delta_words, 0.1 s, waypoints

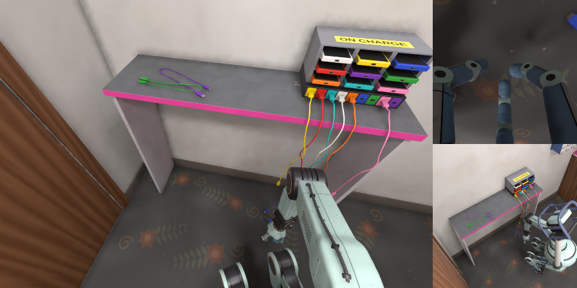R 298 1130 289, -4 100 -9, 94 7 35, 27, tips 0 -32 146, 14 8 146, -14 8 147. Base. Head -15 50. Camera 1253, 0 77 64, 100 0 0

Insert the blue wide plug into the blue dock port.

R right 10 down 55 away 32 tipaway 3 cw 7 tipright 1 close 1t500500500i500500500m500500500 B500500500 E498500
